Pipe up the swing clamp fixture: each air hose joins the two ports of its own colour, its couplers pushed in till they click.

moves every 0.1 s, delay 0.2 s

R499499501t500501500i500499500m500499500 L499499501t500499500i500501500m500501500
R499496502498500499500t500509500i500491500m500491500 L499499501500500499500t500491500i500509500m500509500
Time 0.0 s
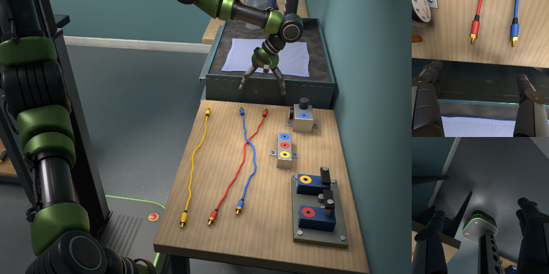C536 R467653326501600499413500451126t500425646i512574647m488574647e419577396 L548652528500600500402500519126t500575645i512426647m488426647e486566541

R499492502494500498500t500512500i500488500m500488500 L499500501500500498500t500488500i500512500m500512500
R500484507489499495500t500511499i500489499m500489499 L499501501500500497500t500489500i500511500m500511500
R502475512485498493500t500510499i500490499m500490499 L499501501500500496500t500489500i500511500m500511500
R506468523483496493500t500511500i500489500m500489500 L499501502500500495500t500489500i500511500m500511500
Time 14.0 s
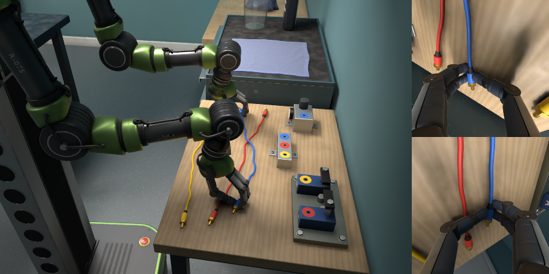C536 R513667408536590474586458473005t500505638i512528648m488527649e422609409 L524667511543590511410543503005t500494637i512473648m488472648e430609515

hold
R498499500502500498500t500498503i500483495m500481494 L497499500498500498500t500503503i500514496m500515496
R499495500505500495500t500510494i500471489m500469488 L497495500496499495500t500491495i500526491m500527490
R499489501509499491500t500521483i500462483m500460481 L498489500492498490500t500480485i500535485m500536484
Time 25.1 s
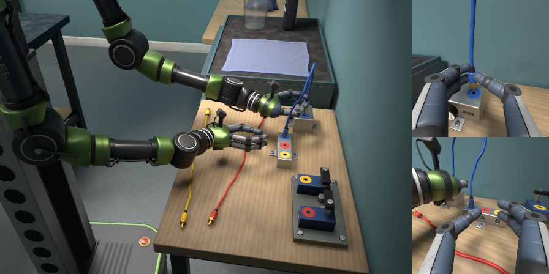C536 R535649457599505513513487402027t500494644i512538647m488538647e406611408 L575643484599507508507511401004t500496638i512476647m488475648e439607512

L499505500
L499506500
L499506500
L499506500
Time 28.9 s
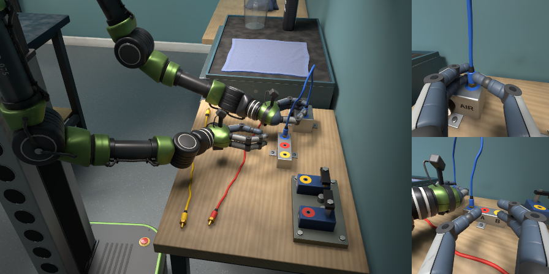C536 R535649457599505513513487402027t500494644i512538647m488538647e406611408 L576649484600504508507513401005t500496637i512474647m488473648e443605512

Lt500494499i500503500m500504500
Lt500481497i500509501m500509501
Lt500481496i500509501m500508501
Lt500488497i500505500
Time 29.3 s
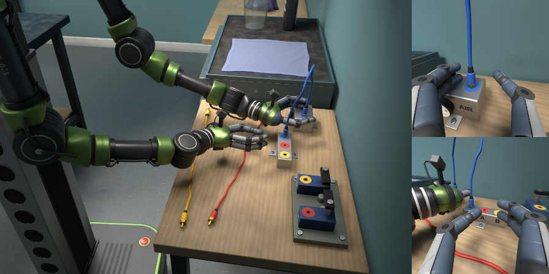C536 R535649457599505513513487402027t500494644i512538647m488538647e406611408 L576649484600504508508513401053t500530650i512459646m488461646e444605511

Lt500493498
hold
hold
hold
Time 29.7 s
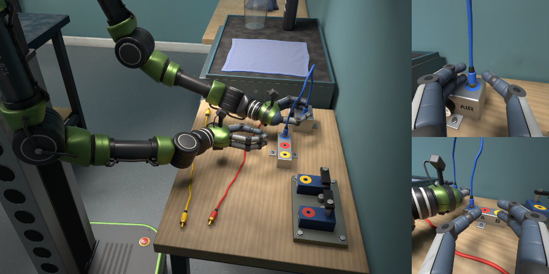C536 R535649457599505513513487402027t500494644i512538647m488538647e406611408 L576649484600504508508513401025t500510646i512467647m488468647e444605511

R494500492498499500500 L487495499500501498500
R488501484496497499500 L477493500500502496500
R480502472493495499500 L469493501504505494500
R475502466490493499500 L470494504509509493500
R473502463487491501500 L473497506514513493500
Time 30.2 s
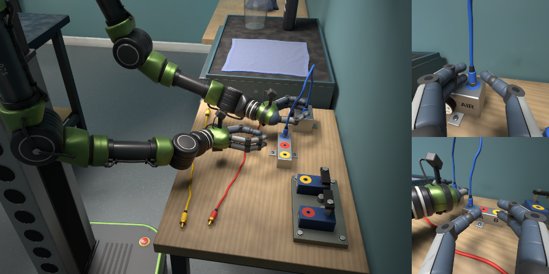C536 R534649456599506514515486402027t500494644i512538647m488538647e404611408 L573649484600502507507513401023t500508645i512467647m488469647e440606512

R475503464485490503500 L476499508517515494500
R478504467484491505500 L479502509518516495500
R480504470483492506500 L481503511519516497500
R481503473483493506500 L483503512519515498500
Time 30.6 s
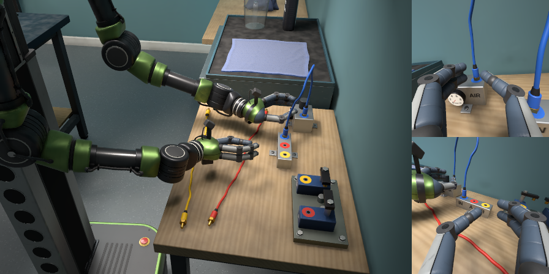C536 R525650444597508523524473407027t500494644i512538647m488538647e395610406 L564647485600494494496525403023t500508645i512467647m488469647e432609515

R482502474483493507500 L484503512520515499500
R484501476483494508500 L486503513520514500500
R485501477483495509500 L487503513521514501500
R486502479483495509500 L488504514521513502500
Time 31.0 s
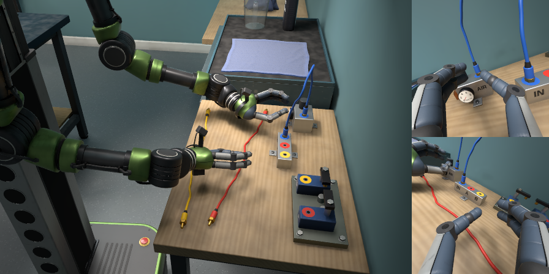C536 R519651435594520529535458416027t500494644i512538647m488538647e389610408 L558648489597494475481546413023t500508645i512467647m488469647e428609518

R486501480483496509500 L489504514522512503500
R487501481483496510500 L490504514522511504500
R487501481483497510500 L491503514522511505500
R487501481484498510500 L492503514522510506500
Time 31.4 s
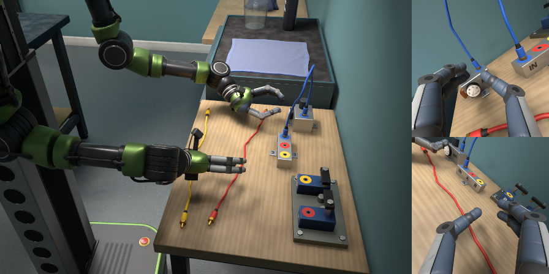C536 R514652428589535529545447428027t500494644i512538647m488538647e388609409 L554650493592503460468565431023t500508645i512467647m488469647e427610519

R487501482484498510500 L492502514522509506500
R488500482484499510500 L493502514522508507500
R488500483483499510500 L493502514523508507500
R488500483483499510500 L493501513523507508500
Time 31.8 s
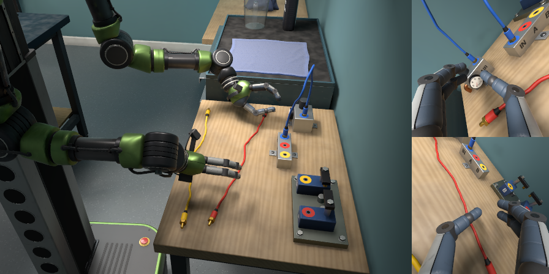C536 R510653421583551524554440440027t500494644i512538647m488538647e387609410 L551651497586520452456577454023t500508645i512467647m488469647e428609520

R488501483483500511500 L493501513523507508500
R488501482483500511500 L493501512523506509500
R488501482483501511500 L493501513523505509500
R488501482484502511500 L493501512523504510500
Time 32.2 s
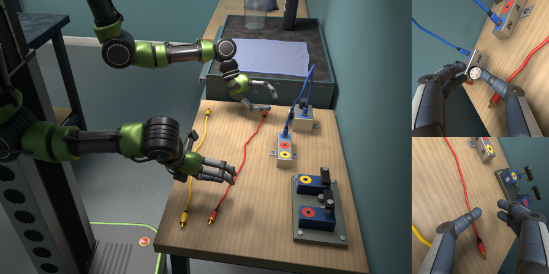C536 R505654416576564514562437453027t500494644i512538647m488538647e388610409 L549653502579539453447582479023t500508645i512467647m488469647e429609520

R487501482484503511500 L493501512522503510500
R487501482484503511500 L493502512522502511500
R487501482484503511500 L493502512522501511500
R487502482484504511500 L493503512523500512500
